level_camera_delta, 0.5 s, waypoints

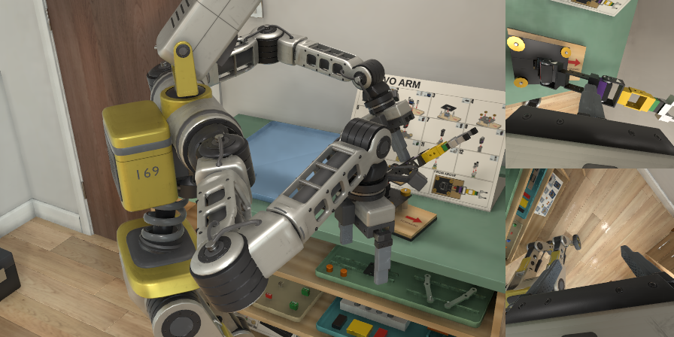R 146 627 868, 0 100 0, 33 0 -94, 110. L 315 692 1346, 37 86 -34, 64 -50 -58, 0. Base. Camera 876, -3 46 89, 100 6 0

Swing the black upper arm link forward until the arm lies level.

R500500500500500500500 L524537478519500521500 B500500500
